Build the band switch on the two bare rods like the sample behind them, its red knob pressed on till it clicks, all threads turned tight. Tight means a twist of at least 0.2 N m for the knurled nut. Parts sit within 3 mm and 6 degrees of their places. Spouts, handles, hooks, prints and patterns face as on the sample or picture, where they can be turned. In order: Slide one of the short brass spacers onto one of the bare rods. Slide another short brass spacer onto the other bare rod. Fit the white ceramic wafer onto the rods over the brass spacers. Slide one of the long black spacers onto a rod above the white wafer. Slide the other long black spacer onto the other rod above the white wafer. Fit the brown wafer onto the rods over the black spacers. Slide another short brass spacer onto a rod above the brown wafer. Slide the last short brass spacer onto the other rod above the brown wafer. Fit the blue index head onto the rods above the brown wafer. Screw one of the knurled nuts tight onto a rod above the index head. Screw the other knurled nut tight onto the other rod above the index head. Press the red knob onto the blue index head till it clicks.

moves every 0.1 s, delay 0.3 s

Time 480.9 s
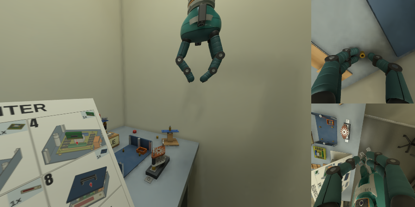C506 R528488316500600500596500471014t500484646i512515646m488515647e596447293 L354563290496600502406497467021t500520645i512482646m488482647e375474223

Lt500495500i500505500
Lt500495500i500505500m500506499
Lt500495500i500505500m500506500
Lt500495500i500505500m500506500
Lt500495500i500505500m500505500
Lt500499500i500501500m500501500
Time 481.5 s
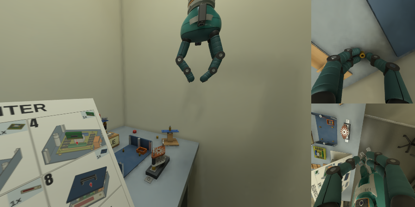C506 R528488316500600500596500471014t500484646i512515646m488515647e596447292 L354563290496600502406497467009t500513645i512487647m488489647e375474223

Lt500497498i500503498m500502498
Lt500494497i500505498m500504498
Li500505498
Lt500494498i500506498
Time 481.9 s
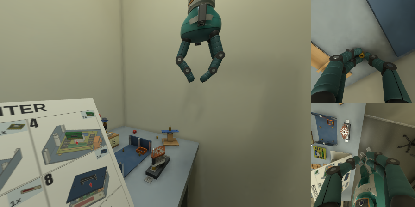C506 R528488316500600500596500471014t500484646i512515646m488515647e596447292 L354563290496600502406497467003t500511646i512490647m488493647e375474223

hold
hold
L500492500
L502483500
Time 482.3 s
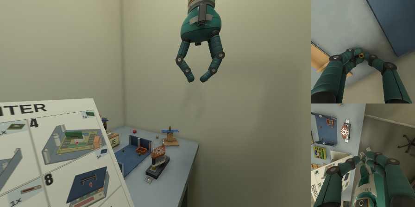C506 R528488316500600500596500471014t500484646i512515646m488515647e596447292 L354563290496600502406497467000t500509645i512490647m488495646e375474223

L509472500
L517465499
L527462499
L536463499
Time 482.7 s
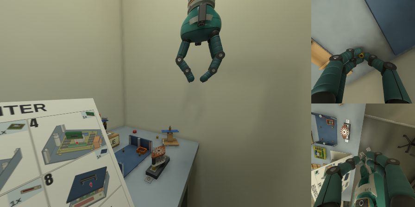C506 R528488316500600500596500471014t500484646i512515646m488515647e596447292 L355558290496600503406497467000t500509645i512490647m488495646e374470221

L539464499
L540464498i500507497m500501500
L540465498
L539465498
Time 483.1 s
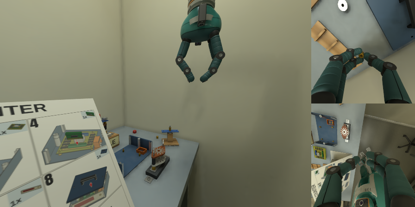C506 R528488316500600500596500471014t500484646i512515646m488515647e596447292 L368542289496600503406497467000t500509645i512490647m488495646e374460216

L540464499
L539464499e506482503
L539464499
L540464499
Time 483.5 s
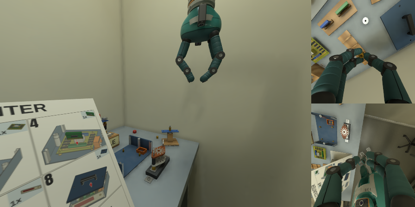C506 R528488316500600500596500471014t500484646i512515646m488515647e596447292 L385526288495600503406496467000t500509645i512490646m488494646e375453214

L540464499
L540465498
L539464499500500500500
L539465499
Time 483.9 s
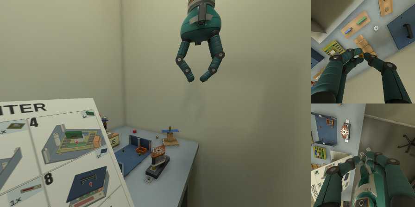C506 R528488316500600500596500471014t500484646i512515646m488515647e596447293 L403510287495600503406497467000t500509645i512490646m488494646e378446217

L537467499e514481511
L533470499
L524478499
L515487500
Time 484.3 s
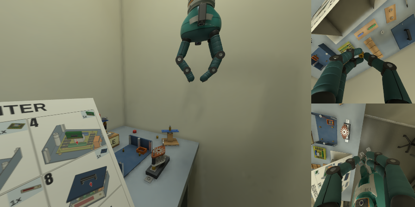C506 R528488316500600500596500471014t500484646i512515646m488515647e596447293 L420495286495600503406496467000t500509645i512490646m488494646e384438222

L507494500
L502498500
hold
hold
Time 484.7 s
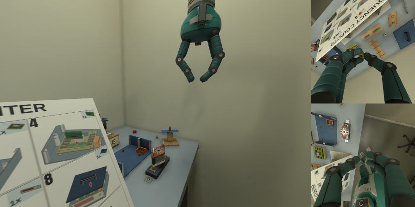C506 R528488316500600500596500471014t500484646i512515646m488515647e596447293 L429486286495600502406496467000t500509645i512490646m488494646e387435225

B500498500
B499494500
B497488500
B496481499
B495475499
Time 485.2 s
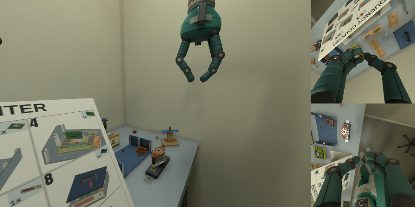C506 R528488316500600500596500471014t500484646i512515646m488515647e597447293 L429486286496600502406497467000t500509645i512490646m488494646e388435225

B494471499
B494468499
B494466499
B494466499
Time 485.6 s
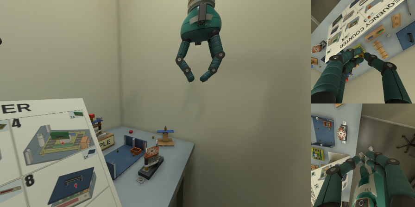C506 R528488316500600500596500471014t500484646i512515646m488515647e598447293 L429486286496600502406497467000t500509645i512490646m488494646e389435225

B493467499
B494469499
B495473499
B496478499
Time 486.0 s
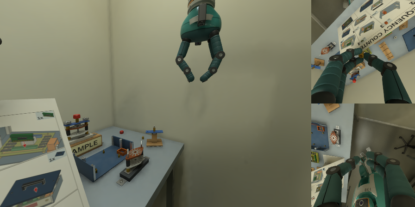C506 R528488316500600500596500471014t500484646i512515646m488515647e598447293 L429486286495600502406496467000t500509645i512490646m488494646e389435225

B496483499
B498490499
B499496500
L498500500
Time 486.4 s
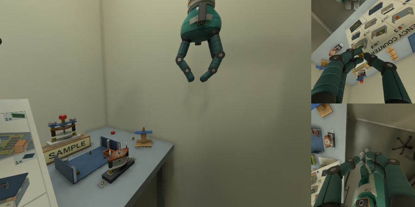C506 R528488316500600500596500471014t500484646i512515646m488515647e597447292 L429486286495600502406496467000t500509645i512490646m488494646e388435224

hold
hold
hold
L505505505500502500500
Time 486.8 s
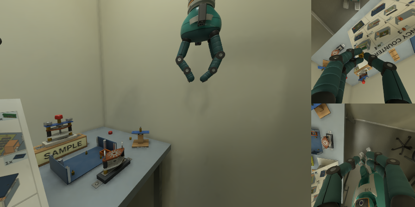C506 R528488316500600500596500471014t500484646i512515646m488515647e596447293 L429486286495600502406496467000t500509645i512490646m488494646e387435225

L508512512500504500500
L514521521500507500500
L520527527499511499500i500508497m500501500
L524531532499515499500
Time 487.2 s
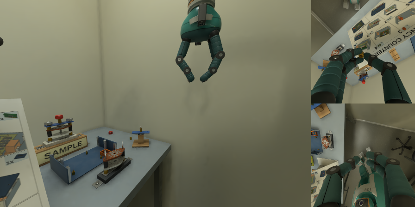C506 R528488316500600500596500471014t500484646i512515646m488515647e596447293 L431488287495600503405496469000t500509645i512490646m488494646e388435227

L525533534500519499500
L525535534500521499500
L525535534500522499500
L525534535500522499500
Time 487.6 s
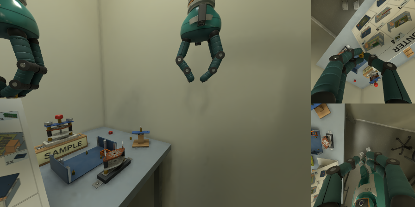C506 R528488316500600500596500471014t500484646i512515646m488515647e596447293 L440500299497600502401497487000t500509645i512490646m488494646e396442242

L525534535499521499500
L526535535499520500500
L525534534500519500500
L523533531500517499500
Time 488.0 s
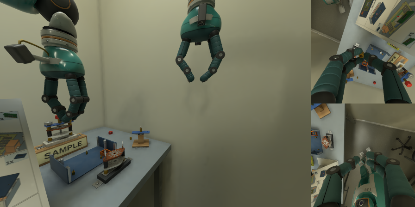C506 R528488316500600500596500471014t500484646i512515646m488515647e596447293 L451515315499600501402499520000t500509645i512490646m488494646e408453256

L519532526500513499500
L512526516501508500500
L504519507501504501500
L500510502t500496498i500507497m500499500
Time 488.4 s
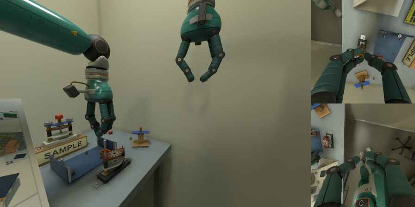C506 R528488316500600500596500471014t500484646i512515646m488515647e596447292 L462530328500600499411501545000t500509645i512490646m488494646e424464266

Lt500497499i500506498
hold
hold
hold
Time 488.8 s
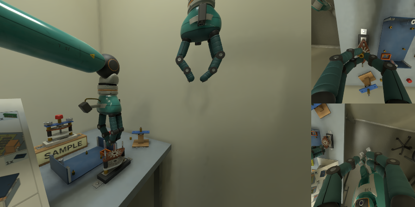C506 R528488316500600500596500471014t500484646i512515646m488515647e596447293 L464537332499600500414500550000t500509645i512490646m488494647e426468268

hold
hold
L499500499500500499500
L498501497
L496502496499500498500
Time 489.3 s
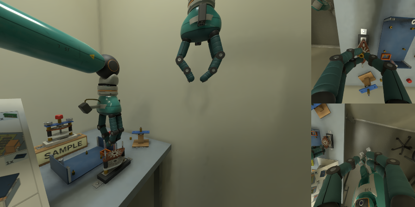C506 R528488316500600500596500471014t500484646i512515646m488515647e596447293 L464537332499600500414499550000t500509645i512490647m488494646e426468268

L496502496
L496502496499500498500
L496502497
L496502497499500499500
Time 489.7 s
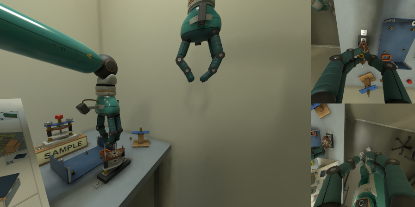C506 R528488316500600500596500471014t500484646i512515646m488515647e596447293 L462537330502600499414502550000t500509645i512490647m488494646e423468267

L497503497499500499500
L498504498499500499500
L499505499
L500506500
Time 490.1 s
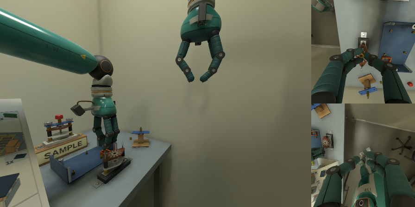C506 R528488316500600500596500471014t500484646i512515646m488515647e596447293 L461538329503600498414504550000t500509645i512490647m488494646e421469266

L500506500
L500505500
hold
hold
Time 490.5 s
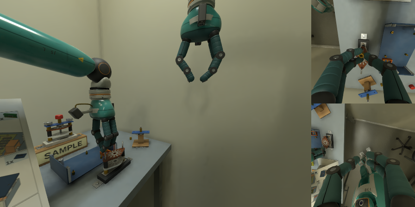C506 R528488316500600500596500471014t500484646i512515646m488515647e596447293 L461541329504600498414505550000t500509645i512490647m488494646e421470266

hold
L500504500
L500509500
L500511499
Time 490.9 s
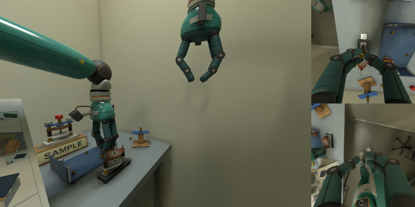C506 R528488316500600500596500471014t500484646i512515646m488515647e596447293 L461541329504600498414505550000t500509645i512490647m488494646e421470266

L500509500
L500507500
L500505500
hold
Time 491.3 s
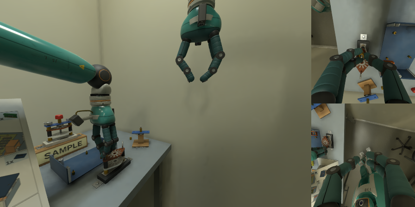C506 R528488316500600500596500471014t500484646i512515646m488515647e596447292 L460545329504600498414505550000t500509645i512491646m488494646e421473266

hold
hold
Lt500498499i500503499
L500499500t500499500i500501500
Lt500502500i500498500m500498500
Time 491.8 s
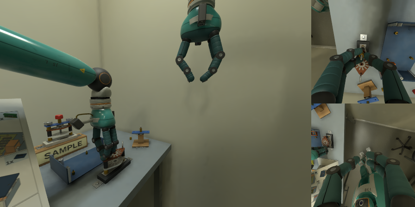C506 R528488316500600500596500471014t500484646i512515646m488515647e596447293 L460547329504600498414505550000t500509645i512491647m488494646e421473266

L500497499t500503500i500497500m500497500
L500493499t500504500i500496500m500495500
L500488500t500506500i500494500m500491500
L500481500i500497500m500491500
L501476500t500503500m500495500
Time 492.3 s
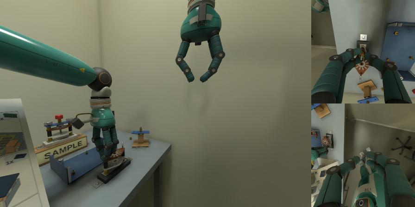C506 R528488316500600500596500471014t500484646i512515646m488515647e596447292 L460546328504600498414505550005t500512646i512488647m488492646e421472266

L500479500
L500486500
L500493500
hold
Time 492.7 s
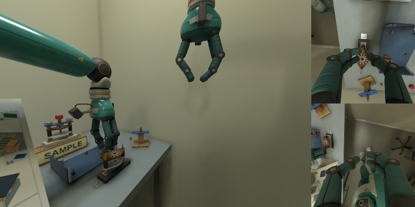C506 R528488316500600500596500471014t500484646i512515646m488515647e596447293 L461537328504600498414505550016t500517646i512484647m488484646e420468266

hold
hold
L499493498500501500500
L496486494500503500500
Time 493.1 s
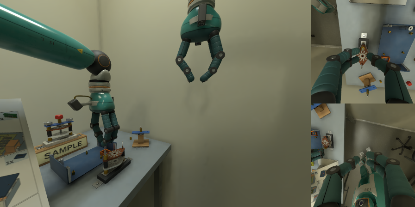C506 R528488316500600500596500471014t500484646i512515646m488515647e596447293 L461535328504600498414505550016t500517646i512484647m488484646e420467266

L490479486500509500500
L483475477500516500500
L478471471500522501500
L476468468500527501500
L476467468500531500500e469478473
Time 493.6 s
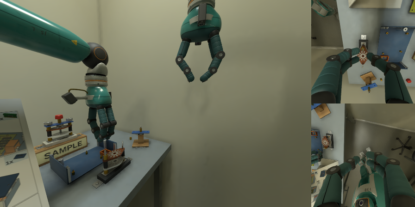C506 R528488316500600500596500471014t500484646i512515646m488515647e596447292 L457528324504600498419504559016t500517646i512484647m488484646e413461261

L476468468500533500500
L476468468500533501500
L476467468501533500500
L476467467500532500500
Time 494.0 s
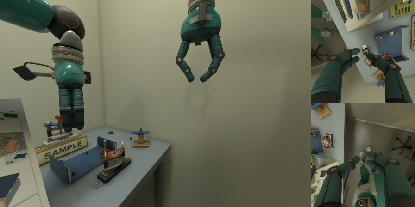C506 R528488316500600500596500471014t500484646i512515646m488515647e596447293 L447514310502600498450502587016t500517646i512484647m488484646e399452250

L476469468500530500500
L477471471500526500500
L480474474500520500500
L486480480500513500500
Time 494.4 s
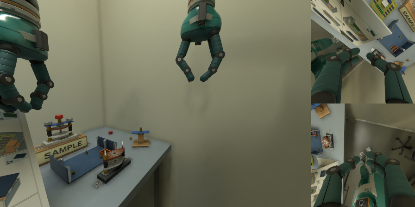C506 R528488316500600500596500471014t500484646i512515646m488515647e596447293 L436499296500600500497500600016t500517646i512484647m488484646e388447236

L491487487499507500500
L495494494499503500500
hold
hold
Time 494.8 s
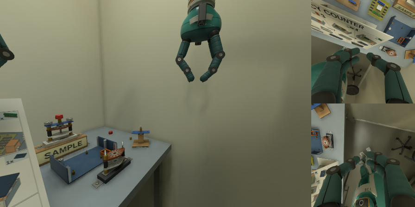C506 R528488316500600500596500471014t500484646i512515646m488515647e596447293 L428489286500600501524499597016t500517646i512484647m488484646e383444227

hold
B503501504
B512503516
B524505532
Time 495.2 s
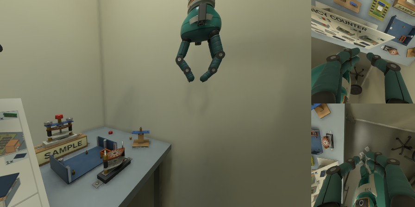C506 R528488316500600500596500471014t500484646i512515646m488515647e596447293 L427488285500600500525500597016t500517646i512484647m488484646e383444226

B535508547
B543510558
B548511565
L499499500 B549512567
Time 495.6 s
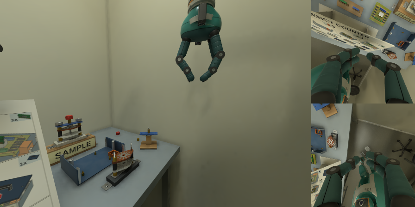C506 R528488316500600500596500471014t500484646i512515646m488515647e596447293 L428488285500600500525500597016t500517646i512484647m488484646e382444227

B548512566
B542511558
B534508547
B523505532
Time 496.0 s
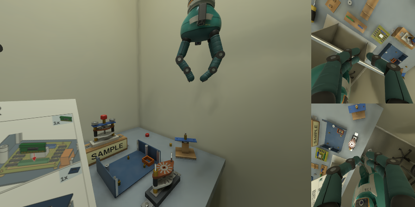C506 R528488316500600500596500471014t500484646i512515646m488515647e596447292 L428488285500600500525500597016t500517646i512484647m488484646e383444226

B511502516
hold
hold
hold
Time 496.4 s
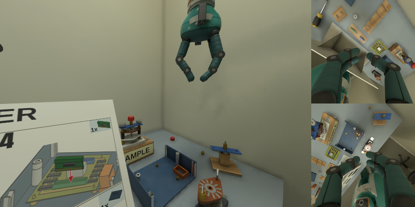C506 R528488316501600500596499471014t500484646i512515646m488515647e596447292 L427488285501600500525500597016t500517646i512484647m488484646e383444226

hold
hold
hold
hold
